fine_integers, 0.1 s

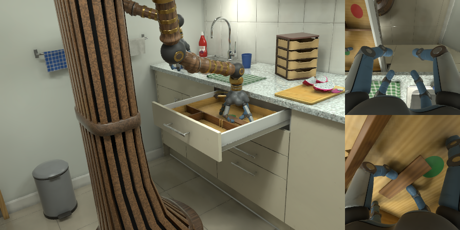R 570 -81 775, 0 0 -100, 100 -2 0, 40, tips 0 -30 162, 134 0 166, 0 29 162, -136 0 166. L 538 399 1018, -1 0 -100, -71 70 1, 80, tips 0 50 179, 50 0 179, 0 -50 179, -50 0 178. Base. Camera -485 -1205 1413, 47 81 -35, 85 -53 -8
57021,-8098,77464,22456,21951,23,3986,0,-3050,16249,13407,-8,16598,-11,2896,16243,-13614,-18,16602,53836,39899,101787,12039,-28937,-74,7977,0,4975,17908,4996,28,17879,-39,-4962,17896,-5004,-14,17843,0,0,0

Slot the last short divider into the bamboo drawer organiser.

57056,-8130,77881,22466,21958,11,2526,0,-2654,16003,12604,-9,17100,-11,2245,15927,-12883,-20,17048,53844,39904,101799,12038,-28936,-76,7997,0,4984,17906,5007,28,17873,-39,-4903,17891,-5015,-14,17837,2,2,3
